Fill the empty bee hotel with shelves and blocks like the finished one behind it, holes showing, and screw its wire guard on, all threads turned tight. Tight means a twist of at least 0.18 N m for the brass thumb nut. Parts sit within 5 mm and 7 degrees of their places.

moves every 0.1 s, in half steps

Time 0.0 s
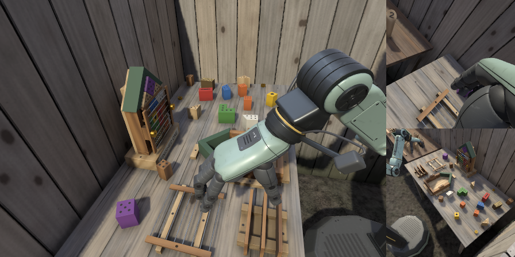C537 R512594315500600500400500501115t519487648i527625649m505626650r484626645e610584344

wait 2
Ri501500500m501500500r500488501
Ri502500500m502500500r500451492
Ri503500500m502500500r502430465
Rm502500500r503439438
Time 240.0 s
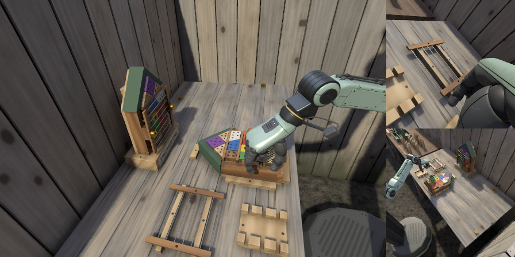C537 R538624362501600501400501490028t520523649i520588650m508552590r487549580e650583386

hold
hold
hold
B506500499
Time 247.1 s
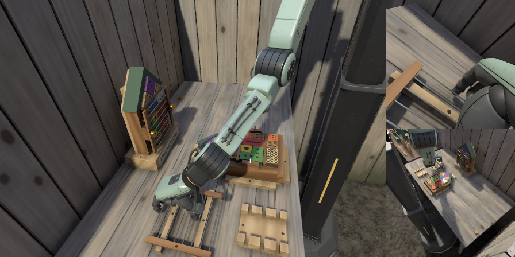C537 R470652347500600500404500529070t520495649i520616650m508552590r487549580e552566405

Rt500516502i500484502m500499496r500500496
Rt500522502i501478502
Rm500500496r500500496
Rm500500496r500500497
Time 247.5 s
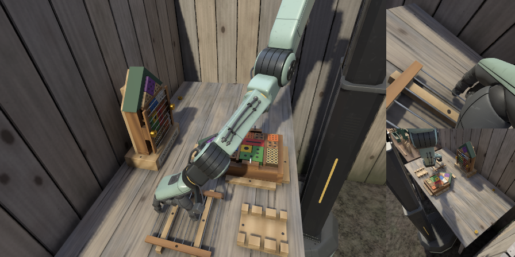C537 R470652347500600500404500529067t519497649i520614650m508552585r487549575e552566405

Rt501521502m500500496r500500497
Rm500500496r500500497
R500498500
R500484500m500500496r500501497
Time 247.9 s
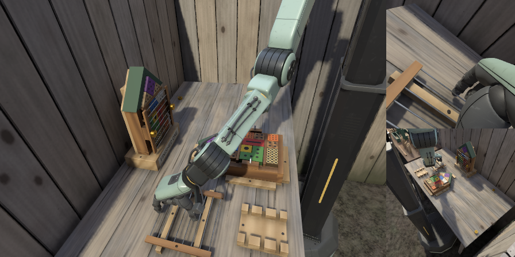C537 R470651347500600500404501529067t519497649i520614650m508552580r487549572e552566405

R500468503
R507450508m500501497r500501497
R517438518
R530438527m500501498r500501498
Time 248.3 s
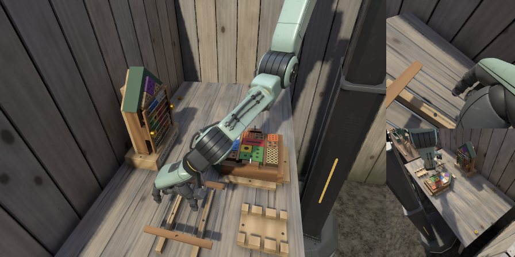C537 R472640350500600499404500529068t519497649i520614650m508553577r487550569e556570410

R540446537
R548454546
R560462557
R570468567
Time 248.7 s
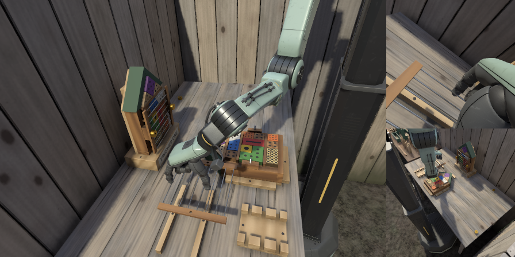C537 R484630361500600499404500529068t519497649i520614650m508553576r487551568e567578422

R577476575
R582484581
R583494582
R585498581
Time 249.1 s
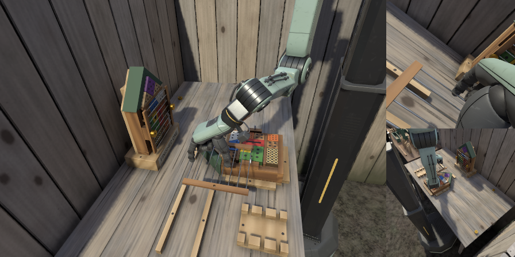C537 R501627378500600499404500529068t519497649i520614650m508553576r487551568e581584440

R585500581
R585500583
R583502582
R581504578
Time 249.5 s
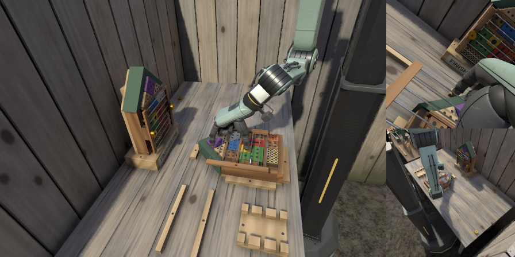C537 R520626396500600499404500529068t519497649i520614650m508553576r487551568e596584460

R571506568
R558508556
R537514537
R520516520
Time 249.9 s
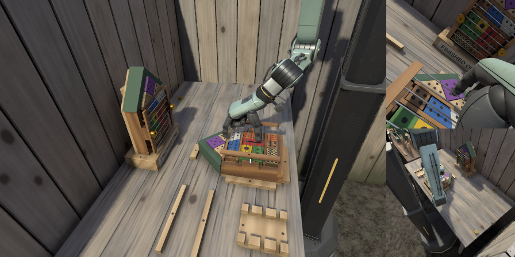C537 R530628407500600499404500529068t519497649i520614650m508553576r487551568e605580475

R508510509
R503504502
hold
hold
R502500497
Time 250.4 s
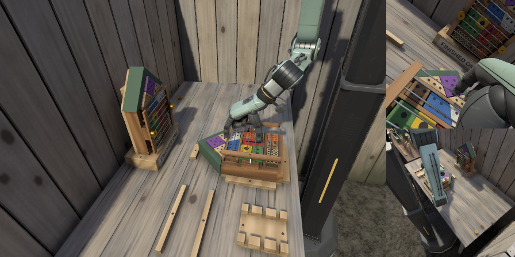C537 R531629408500600500404500529068t519497649i520614650m508553576r487551568e606580477

R505500494
R504500495
hold
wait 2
R499500502
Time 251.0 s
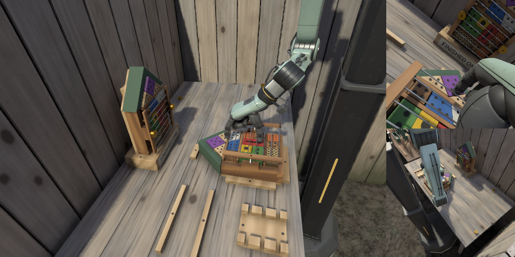C537 R532630407500600500404500529068t519497649i520614650m508553576r487551568e605580477

R499502502
R500506500
R502510501
R502510501
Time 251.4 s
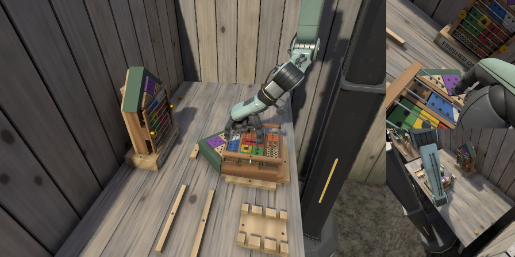C537 R532631407500600500404500529068t519497649i520614650m508553576r487551568e605580477

R500510500
R498510499
R500510500
R500510500
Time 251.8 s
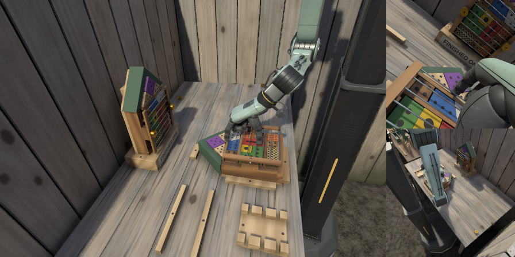C537 R532633407500600500404500529068t519497649i520614650m508553576r487551568e605580477

R500510500
R500506500
hold
hold
Rt500516502i501485502m500501500r500501500
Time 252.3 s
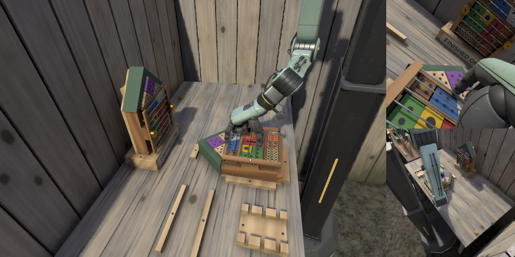C537 R532635407500600500404500529068t519497649i520614650m508554576r487551568e605580477

Rt500505501i500495501m500501500r500501500
Rt500499500i500501500m500499500r500499500
Rm500499500r500499500
hold
Rt500499500i500501500
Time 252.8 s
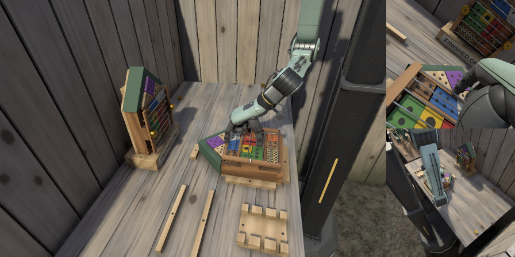C537 R532635407500600500404500529070t519495649i520616650m508553576r487551568e605580477

Ri500502500
Rt500499500
Ri500502500m500500505r500499504
Rt500499500i500502500m500499507r500499506
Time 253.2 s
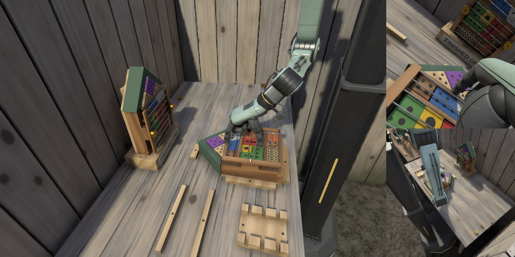C537 R532635407500600500404500529073t519493649i520619650m508553578r487550570e605580477

Rm500501509r500499506
Rt500499500i500501500m500500507r500499507
Rm499500506r500499506
hold
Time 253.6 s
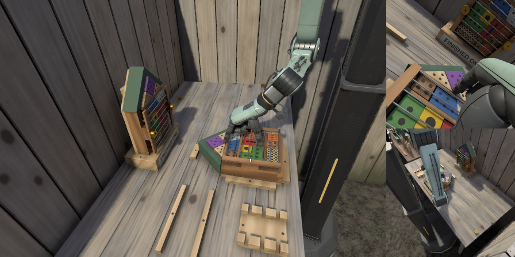C537 R532635407500600500404500529074t519493649i519620650m508552587r487549577e605580477

R500492500m500500502
R500480500
R500470500
R500466500m500500501
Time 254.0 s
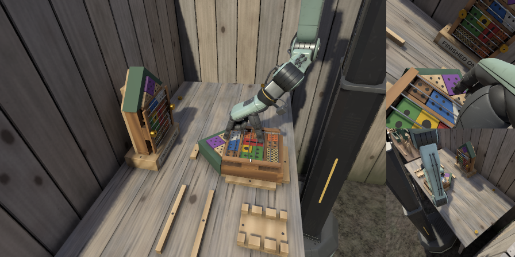C537 R532631407500600499404500529075t519492649i519620650m508552589r487548579e605580477

R500470500
R500478500
Rr500500501
R500496500
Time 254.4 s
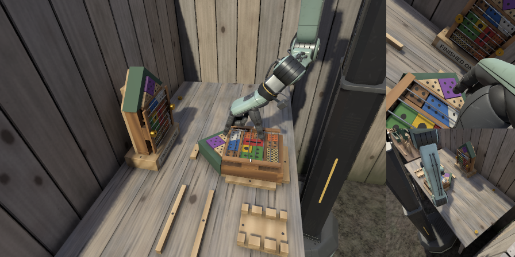C537 R532626407500600500404500529075t519492649i519620650m508552589r487548580e605580476

hold
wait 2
Rt500499500i502501500m500500505
Rt500498499i505503500m499502524
Rt500496499i508504499m498526549
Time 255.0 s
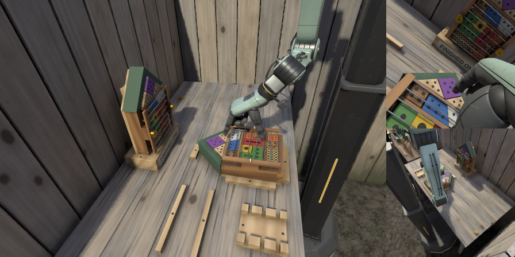C537 R532626407500600500404500529076t519491649i522621650m508552597r487548580e605580476

Rt500496499i508505499m500564553
Ri506505499m501562534
Rm502546511
Rm501521500
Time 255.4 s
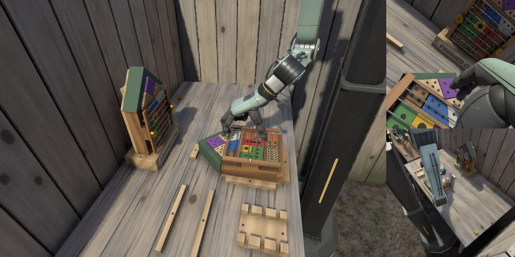C537 R532626407500600500404500529114t519487648i530625649m508616650r487548580e605580476

Ri501500500
R500498500t500501501i501496501m500497500
R496488505500506500500t500505501i500492501m500491500
R492478514500512500500t500508501i500490500m500488500
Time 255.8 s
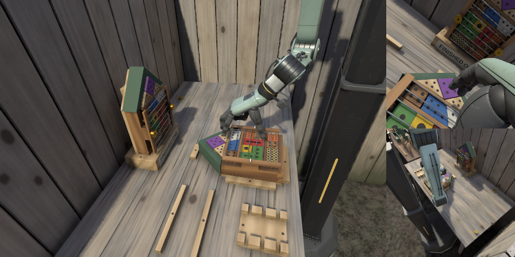C537 R531625408500600499405500530113t519488648i531621650m508619650r487548580e605580476

R484474525500524500500t500511501i500490500m500489500
R477476538500536500500t501510501i500490500m500489500
R467476550502544501500i500490500m500489500
R461478563503550500500t500505499i500489500m500489500
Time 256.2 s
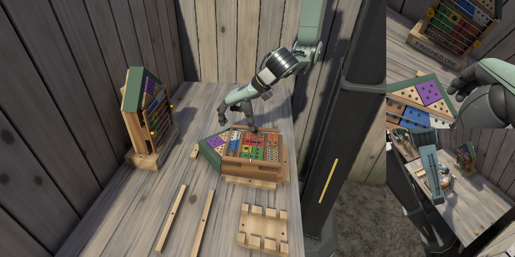C537 R526619416500600499415500553086t520501651i531608650m508605650r487548580e605582471

R455480574501554498500t500503498i500489500m500489500
R447482581502554501500t500506499i500489500m500489500
R445484584502546501500t500508500i500489500m500489500
R445486587503538500500t500510500i500489500m500489500
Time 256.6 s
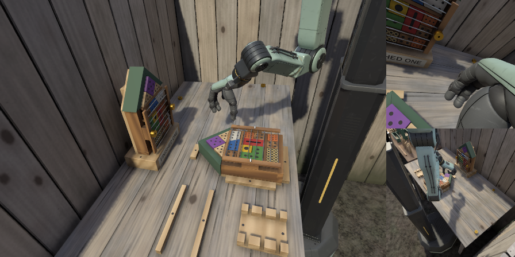C537 R515615432500600498441502581066t520507649i531594650m508592650r487548580e602583460

R447488588504530501500t500511500i500495500m500495500
R444490588503522502500t500511500i500495500m500496500
R443490590503514502500t500511500i500496500
R443490593504502501500t500511500
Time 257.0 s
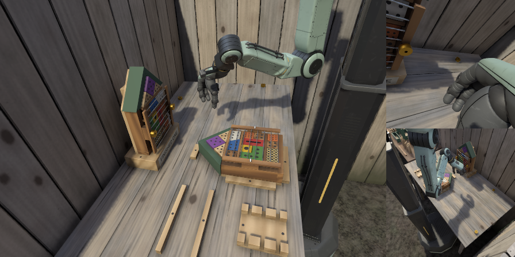C537 R503613452500600499456501590046t520520649i531586650m508585650r487548580e597584453

R442490594503492500500t500504499i500497499m500497499r500500499
R442490594502482501500i500499500m501500500r500500499
R443490590503474502500t500501500r499500500
R445492587503464502500t500505500i500499500m500499500r499500500
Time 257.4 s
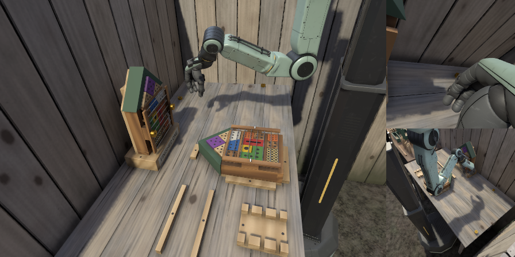C537 R490611472501600499446502584039t520525648i531584650m508584650r487548579e590585451

R448492583503458502500t500500501i500501500m500501500r500500501
R450492580502454504500t499501500i500501500
R455494571500450503500m500501500
R462494561502454501500
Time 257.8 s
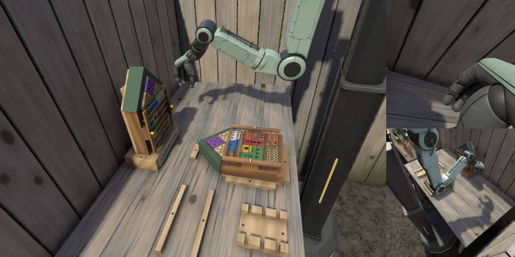C537 R479609488501600499420502561038t519527649i531584650m508584650r487548580e582584453

R469494549503460502500t500501500
R478494536502468504500
R485496524500478503500
R485504516502494501500
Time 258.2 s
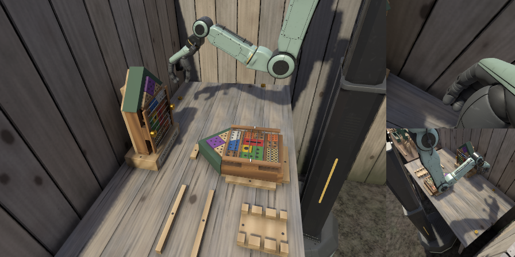C537 R474608496500600500409500541037t519528649i531584650m508584650r487548580e576583457

R481512516502510501500
R473524522500522500500
R460534533500532500500
R455542544500542500500
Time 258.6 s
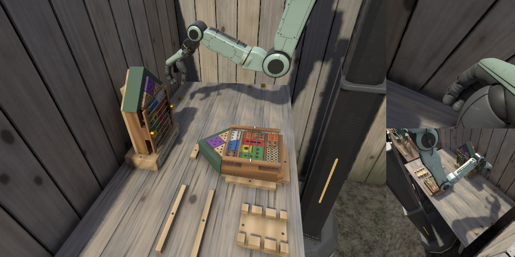C537 R468613502501600500415501552037t519528649i531584650m508584650r487548580e571582459

R457550555502550501500
R462554561502554501500
R471554563502556501500
R484554565502554501500
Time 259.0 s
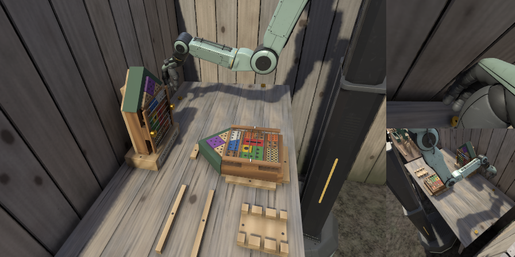C537 R460623513501600499437501578037t519528649i531584650m508584650r487548580e560579463

R493556570502554501500
R503558572502554501500
R512558571503554500500
R520554567503550500500
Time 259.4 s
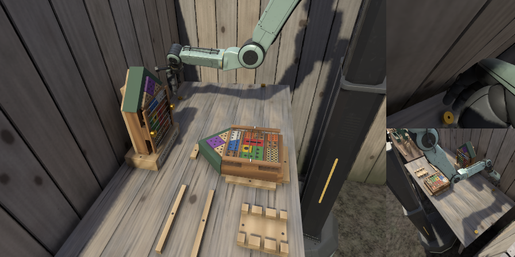C537 R459636528500600499473501596037t519528649i531584650m508584650r487548580e549574468

R523548560502542501500
R521542543502530501500
R515534524503518500500
R506520509
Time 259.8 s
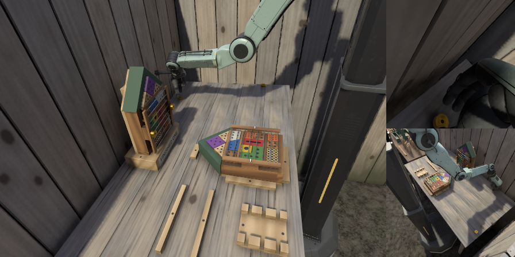C537 R463647540500600500502500600037t519528649i531584650m508584650r487548580e543570473

hold
hold
hold
hold
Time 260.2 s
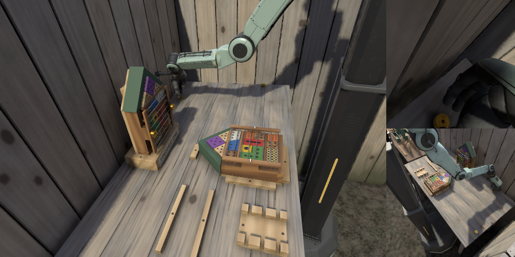C537 R463648540500600500502500600037t519528649i531584650m508584650r487548580e542570474

R504504501
R507508500
R506508502
R502510501
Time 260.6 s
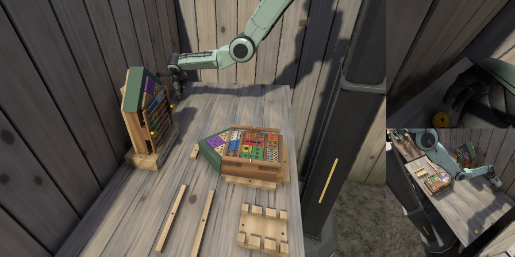C537 R464650540500600500502500600037t519528649i531584650m508584650r487548580e543570474

R500514500
R500520500
R500520500
R500516500
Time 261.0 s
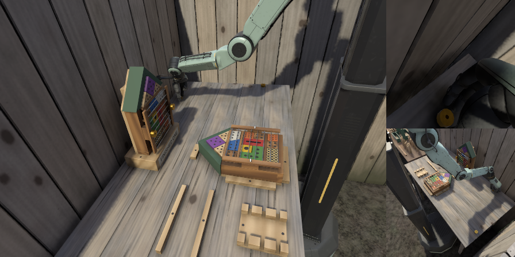C537 R464654540500600500502500600037t519528649i531584650m508584650r487548580e542569474

R500508500
hold
hold
Rt500503500i500497500m500497500
Rt500507500i500493500m500493500
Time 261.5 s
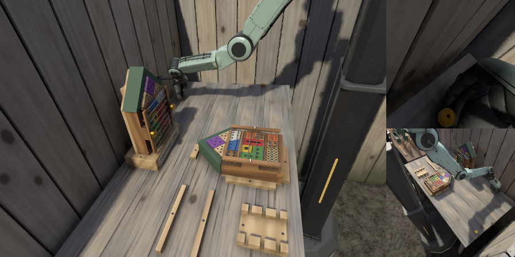C537 R464654540500600500502500600036t519529649i531584650m508584650r487548580e541569474

Rt500510500i500490500m500490500
Rt500504500i500496500m500496500
Rt500504499i500498499m500499499r500500499
Rt501508497i499497498m500498498r500500496
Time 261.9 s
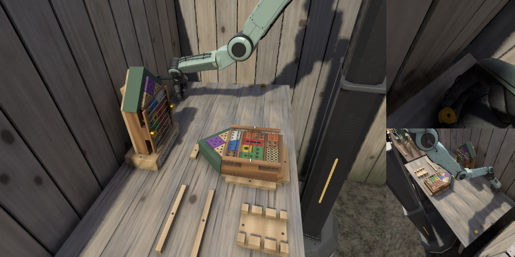C537 R464654540500600500502500600022t519536648i531577650m508577649r487548580e541569474

Rt501514496i499494498m500495498
R500500500r500500496
Rt501511497i499493498m499495498r500500497
Ri499492498m499494498r500500497
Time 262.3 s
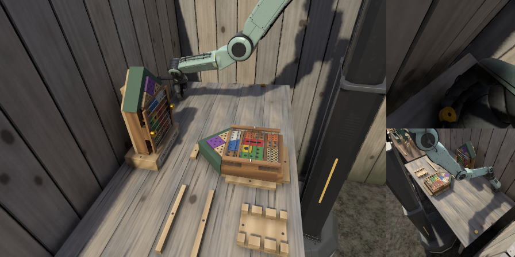C537 R464654540500600500502500600018t519539648i531577649m508576649r487549575e541569474

Rr500500497
Rr500501497
hold
R500492500t501511497r500501497
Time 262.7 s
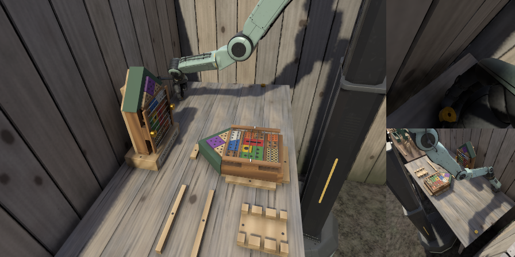C537 R464654540500600500502500600018t519538648i531576649m507575649r487549571e541569474

R500478500
R506462499r500501497
R513446500500496500500
R524438498500492500500
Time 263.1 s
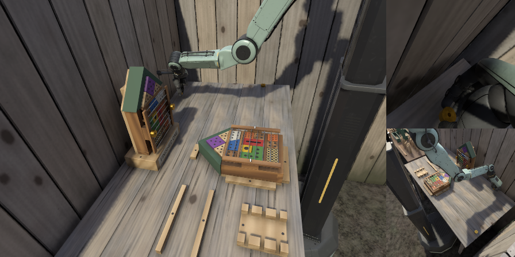C537 R466647540500600500501500600018t519538648i531576649m507575649r487550568e545572473

R534434498500490500500r500501499
R540434497498488499500
R540436497498486499500
R538442499500486500500
